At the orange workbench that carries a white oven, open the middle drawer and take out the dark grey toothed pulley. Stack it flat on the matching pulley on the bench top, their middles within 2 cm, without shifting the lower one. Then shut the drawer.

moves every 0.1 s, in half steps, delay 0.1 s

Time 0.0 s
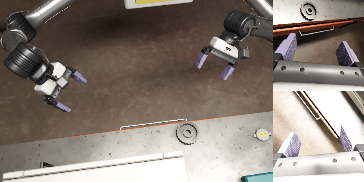C565 R450668326556580480464502407094e386672394 L562682355458564436410466525094e646694413

hold
R500496500 L500496500
R500484500e500484500 L500484500e500484500
R500466500e500466500 L500466500e500466500
R500452500e500454500 L500452500e500454500
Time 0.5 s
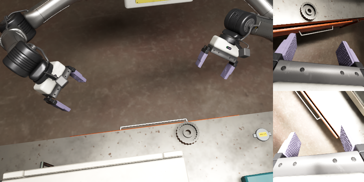C565 R450664326556580480464502407094e386669394 L562679355458564436410466525094e646690413

R500444500e503452496 L500446500e499448496
R500448500e503452496 L500448500e501450496
R500454500e500456498 L500454500e500454498
R500462500e500460500 L500462500e500460502
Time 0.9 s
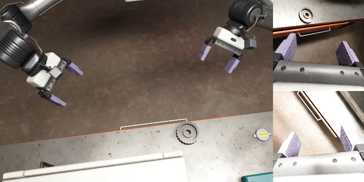C565 R450654326556580480464502407094e386661393 L562669355458564436410466525094e646682413

R500458500e500458500 L500460500e500458502
R500458500e500454500 L500456500e500456500
R500460498e500456502 L500458498e500458500
R500470500e497460505 L500470500e501466506
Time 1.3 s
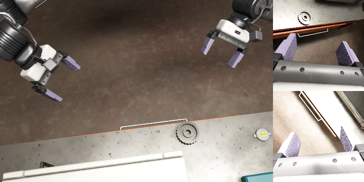C565 R450646326556580480464502407094e386652393 L562660355458564436410466525094e646673413

R500486500 L500486500
hold
hold
hold
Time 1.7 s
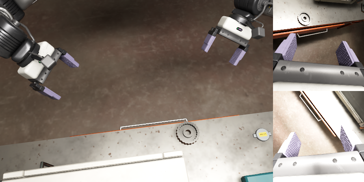C565 R450643326556580480464502407094e386647394 L562658355458564436410466525094e646669413

hold
hold
R504500501
R513504498499498496500
R525510497500496490500
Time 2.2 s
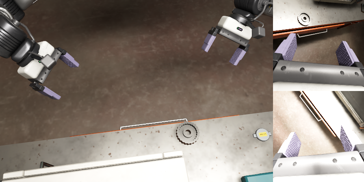C565 R450643326556580480464502407094e386647394 L562657355458564436410466525094e646669413

R540514496499492484500
R556518497498492477500
R568522497500490471500
R578526497501490465500e520542492
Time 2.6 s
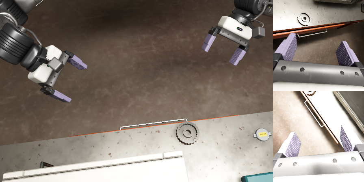C565 R458646325565574482469505405094e388652392 L562657355458564436410466525094e646669413

R586526499500492457500e522546494
R591526502502494451500e525554497
R591524504504498448500e529564500
R589522504507502444500e534572503
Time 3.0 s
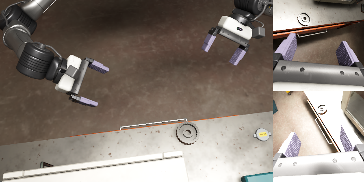C565 R478652325587548488478515404094e394665391 L562657355458564436410466525094e646669413

R585520503510508441500e537578509
R577520501515514438500e539582518
R564524496519520436500e542584527
R549530489523526437500e544586535
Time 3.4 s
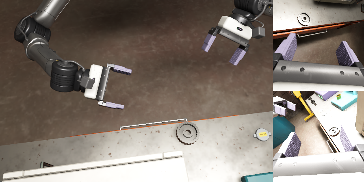C565 R495656325598508483482532407094e403681394 L562657355458564436410466525094e646669413

R536538485528532440500e546588544
R522550484536540444500e546588554
R505564483541544449500e547584562
R493582482546548454500e547578571
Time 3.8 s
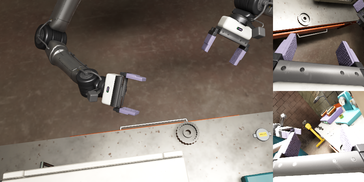C565 R502665322587475457479560423094e412699404 L562657355458564436410466525094e646669413

R486600487549550459500
R480614496553550468500e549566581
R476628507556548473500e545556582
R473636521559544479500e542546584
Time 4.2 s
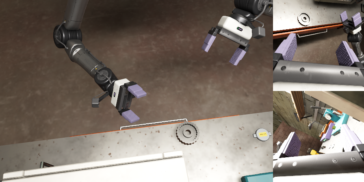C565 R499687320558477422478588458094e422713421 L562657355458564436410466525094e646669413

R473638533560542484500e544540586
R476638546559538489500e540532584
R480632557556534493500e537526579
R483622566554530495500e534520574
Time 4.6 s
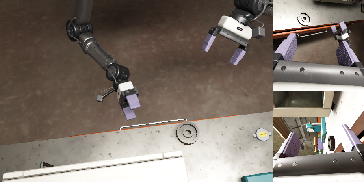C565 R494712327534505406482598499094e429719435 L562657355458564436410466525094e646669413

R488608569550524496500e531514567
R491592566545520499500e527510558
R494578562539516500500e525506550 L500500500
R495562554531512500500e518504540
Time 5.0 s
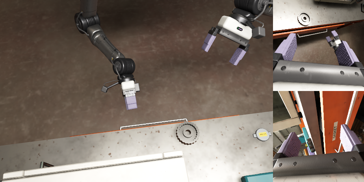C565 R491735341518539410489592537094e435722449 L562657355458564436410466525094e646669413

R497546544525508499500e514502531
R498528528516504499500e511502518
R499514514508502500500e504500509
hold
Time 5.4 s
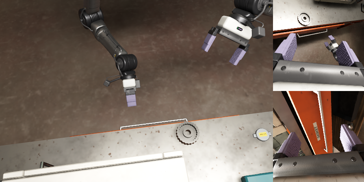C565 R490746351512555418492583555094e439723456 L562657355458564436410466525094e646669413

hold
hold
R502506488500500500460
R504516478500500500460
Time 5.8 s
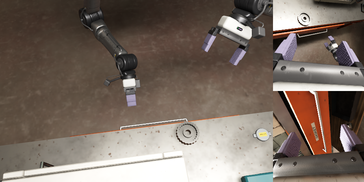C565 R490747350512556418492583555094e439723456 L562657355458564436410466525094e646669413

R504522468500500500460
R505524466500500500460
R505526466500500500460
R505526466500500500460
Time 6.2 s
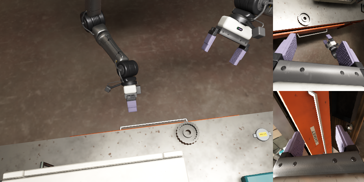C565 R491751344512556418492583555070e441724451 L562657355458564436410466525094e646669413

R505526464500500500461
R505526464
R505526466
R505526466
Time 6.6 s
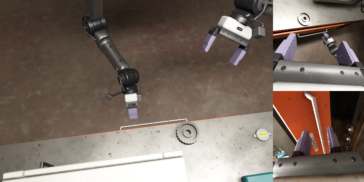C565 R493757336512556418492583555029e444724443 L562657355458564436410466525094e646669413

R505524466
R505522466
R504520472
R502516478
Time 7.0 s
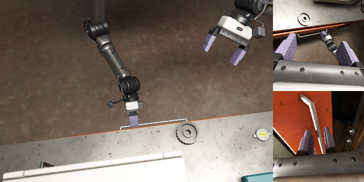C565 R493762329512556418492583555026e448724437 L562657355458564436410466525094e646669413

R502508488
hold
hold
R500500500500500500474
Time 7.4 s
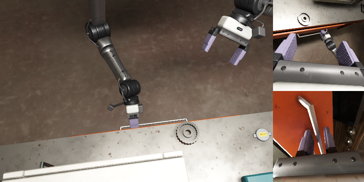C565 R494763328512556418492583555026e448724436 L562657355458564436410466525094e646669413

hold
hold
hold
hold
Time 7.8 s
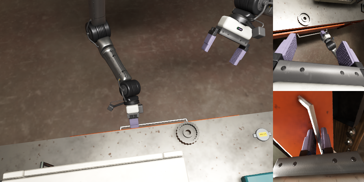C565 R494763327512556418492583555011e448724436 L562657355458564436410466525094e646669413

hold
R500500502
R497500514
R495500534 L498502500
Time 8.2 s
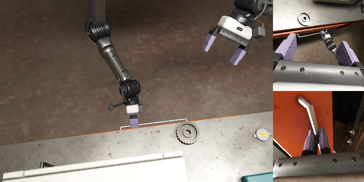C565 R494763328512556418492583555010e448724436 L562657355458564436410466525094e646669413

R491500564 L493516505498504498500
R489500587 L484536509497508495500
R485500605 L471564511493516493500
R484500611 L459588512490522490500
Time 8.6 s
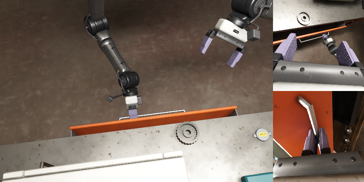C565 R492763341512556418492583555010e446725446 L560662356457564436410468529094e646671414

R484500611 L454600515488524487500
R484500609 L452602517486524487500
R484500609 L452604515486526487500e478554526
R484500611e497468607 L452602515486526487500e476552526
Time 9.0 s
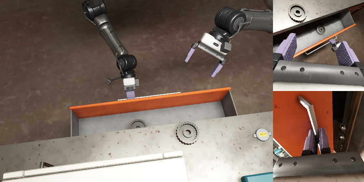C565 R488763367512555418492583555010e441721473 L549685359451562439415481550094e642683420

R484500611 L454602515486524487500
R484500611 L454600515486524487500
R485500603 L456594514488522489500
R488500589 L463580511487518491500
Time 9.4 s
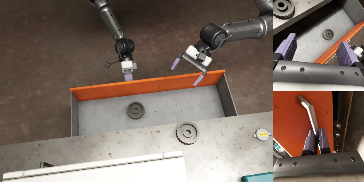C565 R485763389512555417492584554010e442711495 L539706362446561442424494565094e637692424

R491500564 L474558509491514494500
R494500540 L485534505495508495500
R496500518 L494514501498504498500
hold
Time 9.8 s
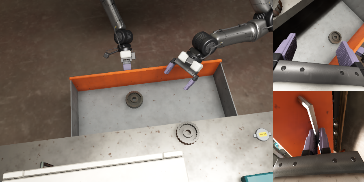C565 R484763399512555417492584554010e444706504 L535715363444560443429500570094e635694425

R500500502
L500500500
hold
hold
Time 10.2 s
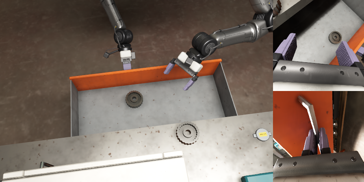C565 R483763399512555417492583555010e444706504 L535715363444560443429500570094e634695425

L491514502500504500500
L479532504500510500500e487514504
L461556511500518502500e484510491
L450576515500524502500e484492466
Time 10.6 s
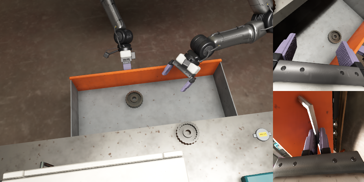C565 R483763399512555418492583555010e444706504 L531721364440560447434500575094e632696425

L446586516498528502500e482478445
L444588517498528502500e471482443
L443592519500528502500e459484439
L441592519500530502500e450486435
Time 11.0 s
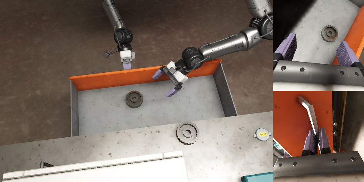C565 R483763399512556418492583555010e444706504 L521737367431558458448500585094e629694417

L444592517500530500500e438492441
L444590517500528500500e429496445
L446578514500526500500
L450562506500522500500
